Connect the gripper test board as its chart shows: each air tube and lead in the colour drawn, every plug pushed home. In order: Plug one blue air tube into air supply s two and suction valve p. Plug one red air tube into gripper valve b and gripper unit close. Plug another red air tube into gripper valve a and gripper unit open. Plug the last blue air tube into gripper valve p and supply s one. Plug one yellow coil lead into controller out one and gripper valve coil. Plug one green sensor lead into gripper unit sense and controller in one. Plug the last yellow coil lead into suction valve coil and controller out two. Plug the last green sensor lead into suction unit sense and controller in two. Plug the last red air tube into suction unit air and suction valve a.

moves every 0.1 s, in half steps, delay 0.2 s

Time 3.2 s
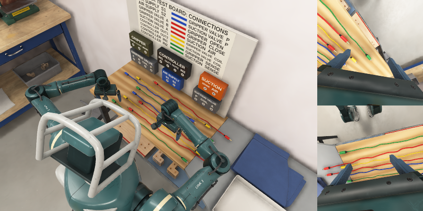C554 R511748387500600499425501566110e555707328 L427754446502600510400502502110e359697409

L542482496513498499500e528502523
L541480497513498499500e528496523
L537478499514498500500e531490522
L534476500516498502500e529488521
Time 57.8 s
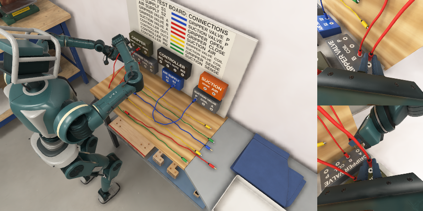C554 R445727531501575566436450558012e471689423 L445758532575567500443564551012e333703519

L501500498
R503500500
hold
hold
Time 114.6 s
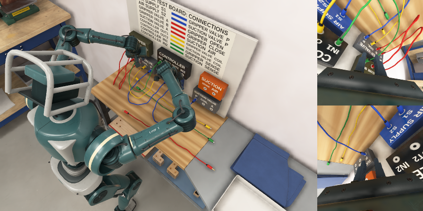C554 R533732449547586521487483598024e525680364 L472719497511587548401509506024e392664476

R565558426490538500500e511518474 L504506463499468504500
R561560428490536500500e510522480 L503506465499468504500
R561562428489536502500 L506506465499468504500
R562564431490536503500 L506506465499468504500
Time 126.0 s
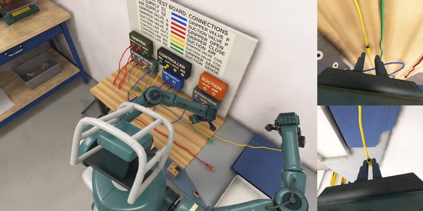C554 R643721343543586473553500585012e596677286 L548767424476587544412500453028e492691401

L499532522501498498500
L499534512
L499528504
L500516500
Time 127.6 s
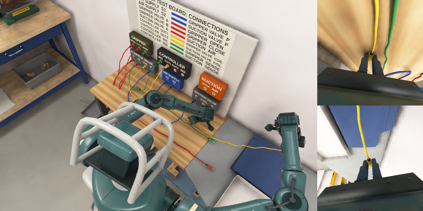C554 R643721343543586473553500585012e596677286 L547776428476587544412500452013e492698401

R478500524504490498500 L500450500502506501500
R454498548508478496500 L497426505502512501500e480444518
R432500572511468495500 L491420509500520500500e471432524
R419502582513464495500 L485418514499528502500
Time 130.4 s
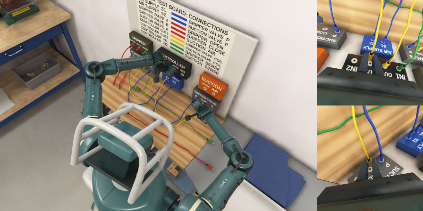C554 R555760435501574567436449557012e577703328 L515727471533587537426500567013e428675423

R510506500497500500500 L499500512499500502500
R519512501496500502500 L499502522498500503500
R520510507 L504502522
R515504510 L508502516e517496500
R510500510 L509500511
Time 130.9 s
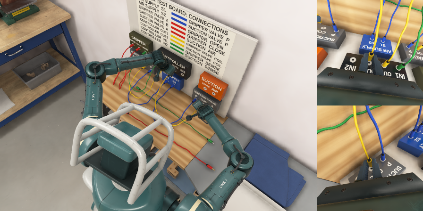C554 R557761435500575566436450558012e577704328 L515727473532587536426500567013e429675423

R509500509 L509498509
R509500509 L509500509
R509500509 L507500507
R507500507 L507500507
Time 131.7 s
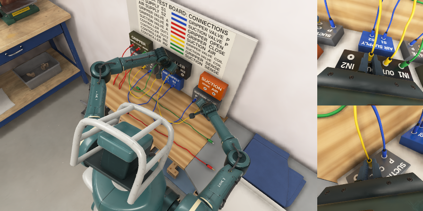C554 R560761438500576565436450558012e575705330 L518727478532588536426499567013e435675424

hold
R510502507 L509498509
R515502513 L515498513
R517502517 L516498516
R517502517 L516500516
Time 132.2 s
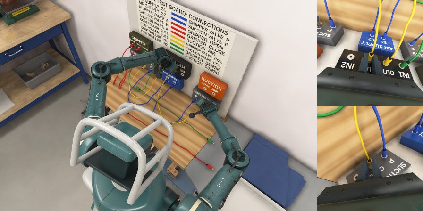C554 R561761439500576565436450559012e574705330 L519727478531588536426499567013e436675424

hold
hold
R507500505 L505498503
R501500498 L500498497
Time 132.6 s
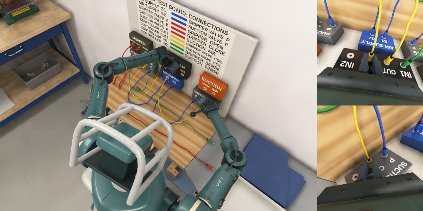C554 R561761440500577564436450559012e573706331 L520727479531588535426499567013e438676424

R500500497 L498498496
hold
hold
R502500497500500500514 L500498497500500500514
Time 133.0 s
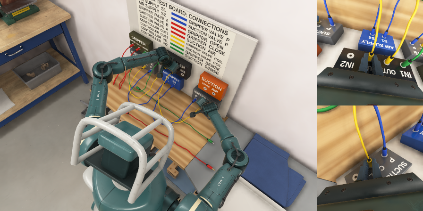C554 R561761440500576565436450559012e574705331 L520727479532588536426499567013e436676424

R502500497500500500512 L500498497500500500511
hold
hold
R499500502
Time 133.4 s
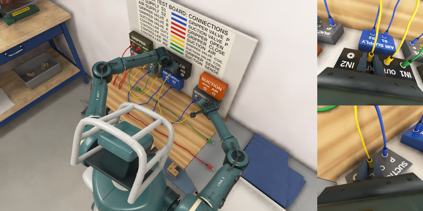C554 R562761439500576565436450559022e574705330 L520727479532588536426499567023e436676424

hold
hold
hold
hold
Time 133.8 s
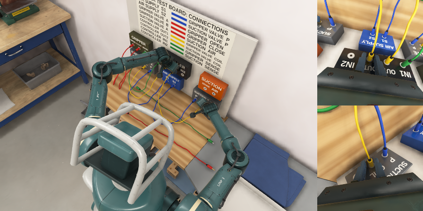C554 R562761439500576565436450559024e574705330 L519727479532588536426499567024e436676424

hold
R499500502
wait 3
R500480483 L491478491
R500462466500504500500 L482456480500496500500
R503458451496516495500 L474452471500486500500e473468490
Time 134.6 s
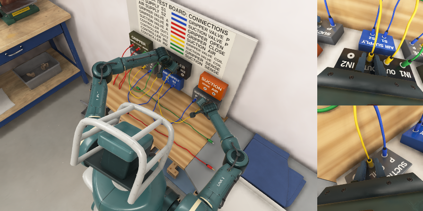C554 R561761440500576565436450559024e574705331 L519727479532588536426499567024e436676424

R501472447493528493500 L472468467500474500500
R502486452489534492500 L471488472500466500500
R505498459489536492500 L474502474500466500500
R504506463489536492500 L477510477500466500500
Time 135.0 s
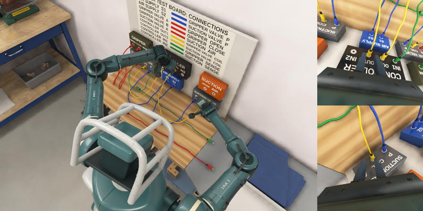C554 R562754430509577563442453566024e580698325 L515719473528588539419499559024e431670422

R504510463487536494500 L480512476501466498500
R505510462485536494500 L480514476500466500500
R507508463485536494500 L479514475500464500500e503486495
R504508463486536495500 L480512476500464500500
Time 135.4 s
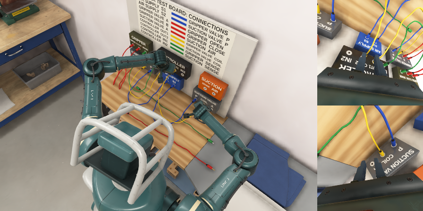C554 R563755422529581551459462583024e578695327 L510720468518587546407500537024e429668421

R505510462486536495504 L480512476500466500500
R505512462485536497500 L477514477500466500500
R507512463487536498500 L477514477502466501500
R505510462486536500497 L479514478502466501500
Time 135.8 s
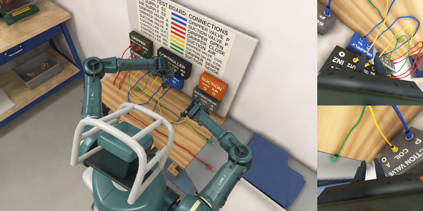C554 R564756414543584533481472594028e575694331 L506723463506587549401500512024e430666421

R506510460486536500500 L480512476500466500500
R505510462486536500500 L480514476500466500500
R506510460484536501500 L477514477500466500500e514492498
R505512462486536502500 L479514478500466500500
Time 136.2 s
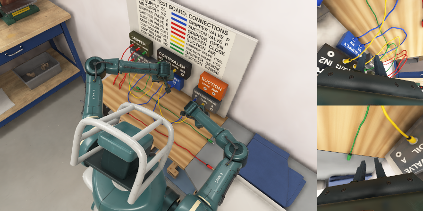C554 R565758406550585512506482598025e571695334 L501726458493587549401500487024e432666421

R505514462488536504500 L480512476500468500500
R507518463487534505500 L479514475500468500500
R509522467487532505500 L477514477502468501500
R509528474490526503500 L481512479502472501500
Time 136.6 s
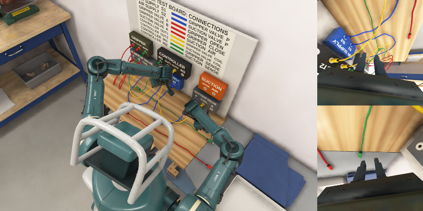C554 R567761398550586490532492594025e569697336 L497729453482587546407500463024e434665420

R510530483494516501500 L486510482500478500500
R507520490497508500500 L491504489500488500500
hold
hold
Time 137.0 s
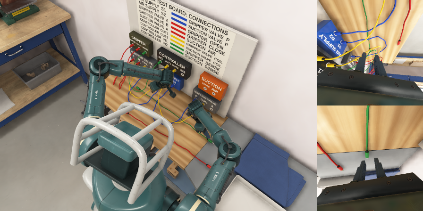C554 R568766392544586475549500587025e567701336 L493731448472586542416500445024e436666421

hold
R502508497502500501500
R504520491
R506532485500502503500
R505538486
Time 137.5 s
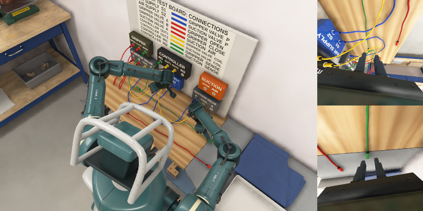C554 R569768392544586475551500586025e568702336 L492731447472586542417500444024e436666421

R503534492
R501528498
R500516500
R500506500
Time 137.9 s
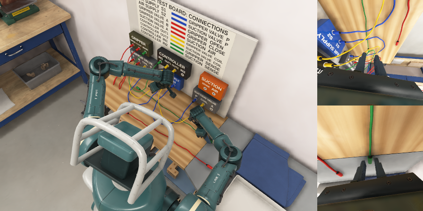C554 R570775389542587474551500586025e569705334 L492731447472586542417500444024e436666421

hold
R500502500500500500475
hold
hold
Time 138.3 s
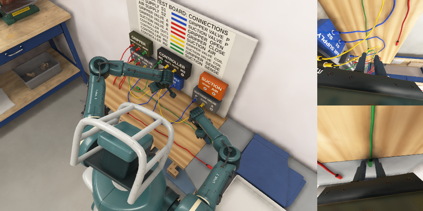C554 R570777389542587474551500586025e569707335 L492731447472586542417500444024e436666421

hold
hold
hold
R504476498 L509504494
R507450493 L519510487
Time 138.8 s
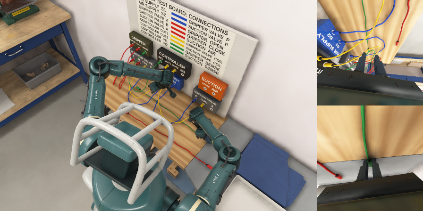C554 R570777389542587474551500586013e569707335 L492731447472586542417500444024e436666421

R526430477 L539520469e545498495
R546428456500502500500 L558528453e566502493
R563434442 L567532447e575508492
R570442437 L567532447498500499504e573514491
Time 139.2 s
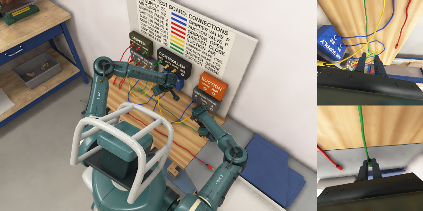C554 R573766386543587475551500586013e573701332 L498734443472586542417500444024e441666420

R569448434 L562532451e571514487
R570448432e545450429 L562532451
R572450431e538446429 L562530451501500498497
R572450433 L562530451
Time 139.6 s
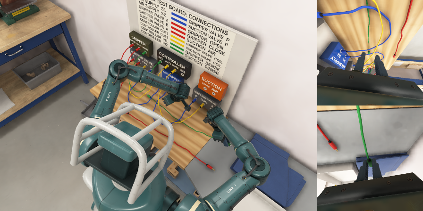C554 R588754373542587475552500585013e586693318 L512741433471586541417500444028e456668418

R572452433 L561532452
R572450433 L561532452
R572450433 L561530452
R572450433500502497500 L561530452498500499500
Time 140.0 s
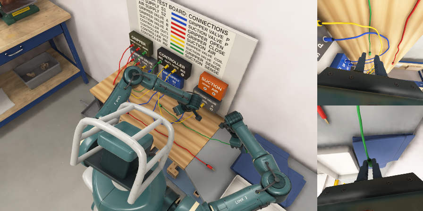C554 R603743358542587474552500585013e594684301 L525747422472586542417500444025e471672414

R572450431 L561532452e561530460
R570450432 L560532454e559528456
R573450432 L557532455e555530453
R572450433 L553532459
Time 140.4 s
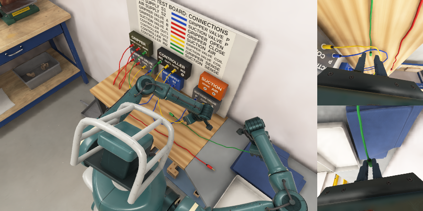C554 R618733344543587474553500585013e597680285 L538754413471587541418500443025e484679406

R569452434 L546536466
R566452439 L539536473
R557462447 L523536485
R542470461 L512532494
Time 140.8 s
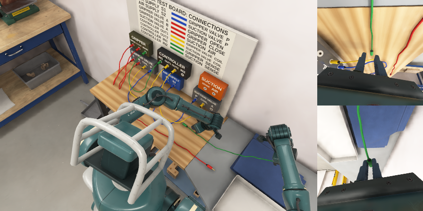C554 R633723330542587474553500585013e597678272 L549761405471587541418500443025e495686397

R522484479 L503520500
hold
hold
hold
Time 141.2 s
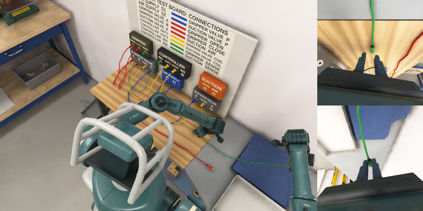C554 R641717323542587474553500585013e597677266 L551766403472587541418500443025e498692393

L495508504
L488518506
L485530507
L488536506
L492534504
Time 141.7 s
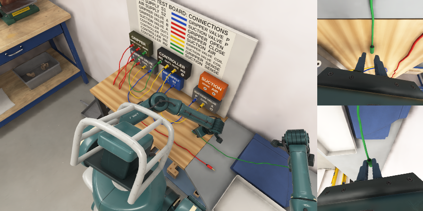C554 R641717323543587474553500585013e597678266 L550768404472587541417500443025e498693394

L496528502
L500516500
hold
L500500500
